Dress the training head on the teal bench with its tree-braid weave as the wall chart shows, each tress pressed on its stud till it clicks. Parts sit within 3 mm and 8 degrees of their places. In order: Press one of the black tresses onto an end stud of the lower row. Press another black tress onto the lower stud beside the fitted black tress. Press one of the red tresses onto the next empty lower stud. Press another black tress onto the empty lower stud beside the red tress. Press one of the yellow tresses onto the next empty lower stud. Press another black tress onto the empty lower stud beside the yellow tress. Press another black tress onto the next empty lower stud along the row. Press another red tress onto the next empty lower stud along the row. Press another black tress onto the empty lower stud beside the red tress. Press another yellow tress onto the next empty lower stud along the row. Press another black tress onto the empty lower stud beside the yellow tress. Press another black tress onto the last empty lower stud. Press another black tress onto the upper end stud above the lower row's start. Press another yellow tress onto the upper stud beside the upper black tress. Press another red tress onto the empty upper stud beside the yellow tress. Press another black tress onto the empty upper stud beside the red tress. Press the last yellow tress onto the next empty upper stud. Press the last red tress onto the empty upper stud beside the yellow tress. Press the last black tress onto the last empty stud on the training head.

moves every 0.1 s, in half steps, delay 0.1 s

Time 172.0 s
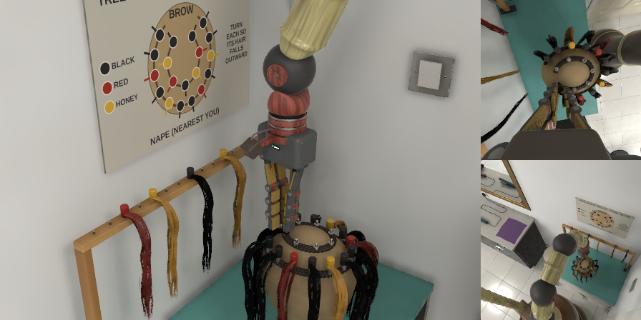C527 R520634456500600500569500428012e565474426

hold
hold
hold
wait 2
R503488500
R503476500
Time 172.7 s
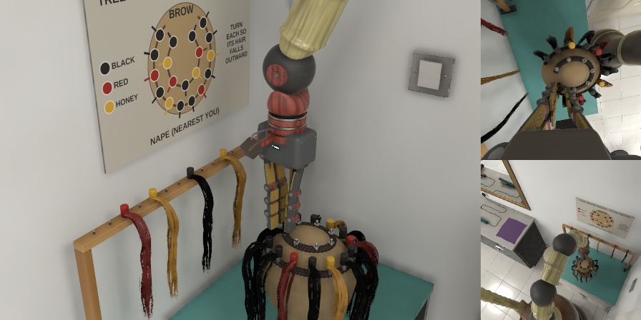C527 R520634456500600500569500428017e565474426

R496462501500496500500
R483456499500490500503
R453454498500474500500
R428456497500454500500
R409458497499434498500
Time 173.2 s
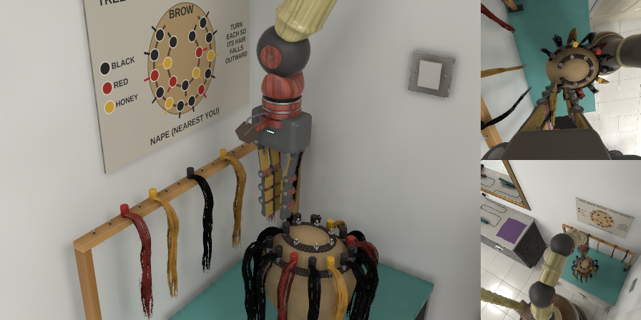C527 R516626456500600501575501433017e566470424

R400458498500420500500
R398458499498412501500
R401458496498408501500
R402458498498410501500
R404462499498416501500
